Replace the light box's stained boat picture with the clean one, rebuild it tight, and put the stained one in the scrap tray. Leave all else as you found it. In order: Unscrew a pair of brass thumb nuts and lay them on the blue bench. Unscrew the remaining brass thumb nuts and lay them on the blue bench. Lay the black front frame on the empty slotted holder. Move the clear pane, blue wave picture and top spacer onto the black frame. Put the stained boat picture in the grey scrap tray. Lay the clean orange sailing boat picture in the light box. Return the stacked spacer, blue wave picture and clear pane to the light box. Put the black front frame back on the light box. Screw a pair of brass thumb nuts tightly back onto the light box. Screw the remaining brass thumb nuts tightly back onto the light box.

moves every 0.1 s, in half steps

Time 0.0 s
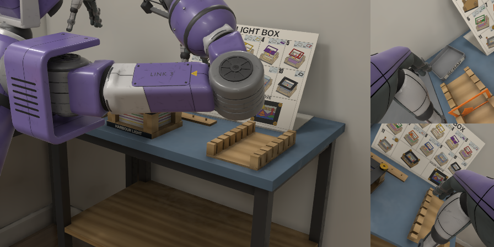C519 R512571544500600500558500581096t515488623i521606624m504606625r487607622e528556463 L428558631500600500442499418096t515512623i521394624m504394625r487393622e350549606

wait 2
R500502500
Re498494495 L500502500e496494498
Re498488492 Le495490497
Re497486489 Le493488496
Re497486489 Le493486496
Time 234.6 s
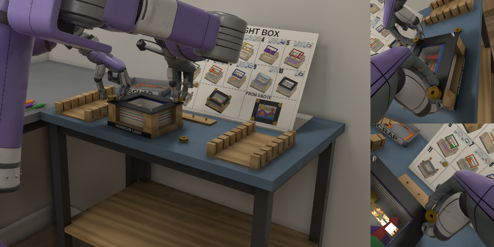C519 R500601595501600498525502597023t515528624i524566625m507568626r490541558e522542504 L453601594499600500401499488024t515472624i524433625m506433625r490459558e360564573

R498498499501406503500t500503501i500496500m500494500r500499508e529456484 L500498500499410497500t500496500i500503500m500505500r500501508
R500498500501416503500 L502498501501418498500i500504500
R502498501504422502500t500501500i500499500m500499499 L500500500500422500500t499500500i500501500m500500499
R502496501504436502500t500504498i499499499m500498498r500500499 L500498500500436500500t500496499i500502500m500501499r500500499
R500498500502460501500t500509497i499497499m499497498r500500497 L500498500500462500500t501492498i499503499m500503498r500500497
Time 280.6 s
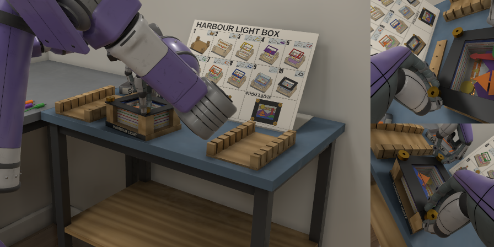C519 R479601567500600499513501599016t516533624i524562625m506566625r490540560e514573482 L472601614499600501400499506017t516469624i523437625m506436625r490460559e388563578

R503498499501598498500t500505499i499498499m500496499r500500499 L502500501498598499500t499495499i500502500m500502500
R503498499501556498500t499500500i500499500m500499500r500500502 L503500499498558499500t499500500i500499500m500499500r500500502
R503500499498496499500t499499500i500500499m500501500r500500502 L503500499500498500500t499501500r500500502
R503500499498432499500t499498500i500501500m500501500e555470473 L503500499500434500500t499501500i500498500m500498500
R503500499498392499500t500498500i500502500m500502500 L501500498498394499500t499501500i500498500m500497500
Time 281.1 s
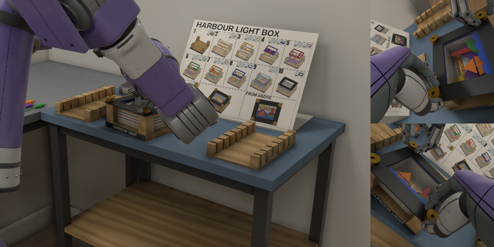C519 R479601568500600500537500593019t516531624i524564625m506567626r490540561e510575485 L472601614499600501405499530020t516471624i524436625m506435625r490460560e392559580

R502500496500380500500t500497500i500503500m500503500 L499500497499382497500t500502500i500497500m500497500
R501500498499380502500i500501500 L501498498499384497500t500500499i500499500m500499500e466546466
R503500499499382502500m500501500 L503498499499384497500m500501500
R504498502501382503500t499503500i500496500m500494500r500500505 L503500499499382497500t499496500i500503500m500504500r500500506
R504498502500384504500m500494500 L502500501500384500500t499498501i500504501
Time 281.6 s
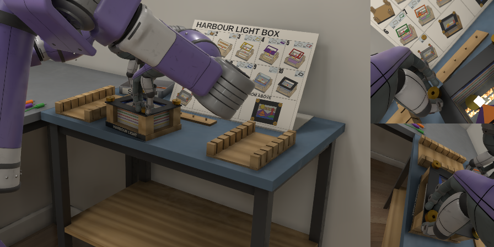C519 R479601567502600499436502577023t516529624i524566625m507569626r490540562e524561483 L472601614500600500427500431022t516471624i524435625m506434625r490460561e386571572

R503496504500396504500i500496500m500494500 L500500500500396500500t499503501m500504501
R501496503501434503500i499500500m500499499 L500500500500434500500t501499500i500499500m499500500
R499498502501484503500t500507498i499499499m500498498r500500499 L500500500501484503500t501494498i499501499m500502499r500500498
R500500500500548500500t499511496i499497499m500497498r500500497 L500500500501548503500t501489497i499503498m500504497r500500497
R498500499498594499500t499508498i500498500e508528443 L499500497501594503500
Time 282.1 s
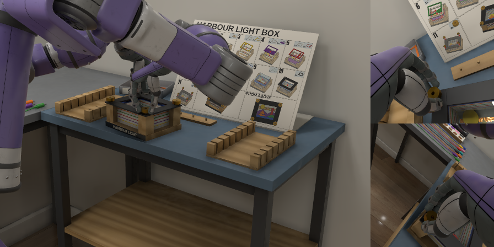C519 R480601567500600499414501550017t516531624i523562625m507565625r490540564e524558489 L472601614500600500455500410018t516469624i523437625m506436625r490460564e392574568

R497500501501612498500t500508498i500498500m499496499r500500497e490548442 L498500499499614502500t500490498i500504499m500505499r500500497
R499500502501616498500t502509498i500497499m499494498r500500497 L499500502499616502500m500506499r500500497
R502500501503618499500t503510497 L499500502498618499500
R502500501503616499500t502510497i499496499m500493498r500500497 L499500502498616499500t499491497r500500497
R502500501500618500500i499495499 L501500503498618499500
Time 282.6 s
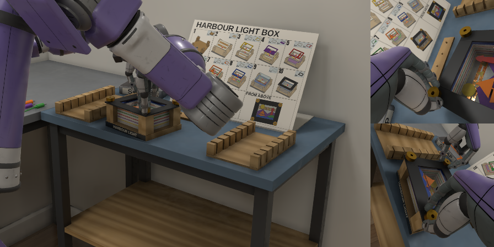C519 R479601567500600499500501600016t516533624i524563625m506565625r490540560e516571480 L472601614499600500400499493017t516469624i524438625m506436625r490460560e385563578

R502498501500614500500t500508498i499495499r500500498e428540546 L502500501500614500500t499492498m500504498
R503498499499584497500t500503499i500498499m500497499r500500501 L502500501499582497500t499497499i500501499m500502499r500500501
R504500497499544497500t500499500i500500499m499500500 L503500499498544499500t499500500i500499500m500499500
R502500496499516497500t500499500i500501500m500501500 L501498498500518500500t499501500i500498500m500498500
Rt500498500i500502500m500502500 Lt499501500i500498500m500497500
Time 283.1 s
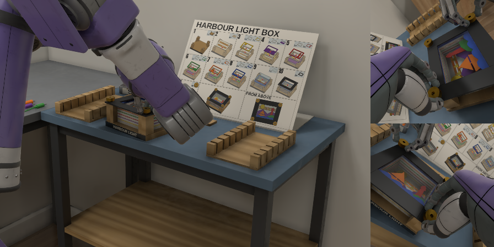C519 R479600568500600500558500582019t517532624i524564625m506567626r490540560e505577488 L472601614500600500414500551019t517471624i524437625m506436625r490460560e397555582

Rt500498500i500502500m500502500 L503500499t499502500i500497500m500497500
Li500498500
hold
Rm500499500 L500500500
R502500501499482502500t500498500i499502500m500500499 L500500500500482500500t499502500i500498500m500498500
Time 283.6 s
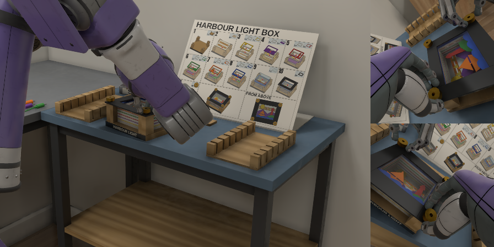C519 R479600567501600500558500582023t517530624i524566625m506568626r490541560e505577488 L472601614500600500414500552024t517473624i524434625m506433625r490460560e398555582

R502500501499438502500i499503500e552476471 L499500502500438500500
R500500500500402500500t500497500i500502500m500501500r500500501 L500500500500402500500t500503499r500500501
R499500497500386500500t499497500r500500503 L500500496498388499500t500502500i500499500r500500503e441560462
R498498499501382503500t499499500i500501500r500500506 L500498496499386497500t499500500i500498500r500500506
R502500501500384504500i500499500m500499500 L500500500499384497500t499494499i500501500m500502499r500500504e496552457
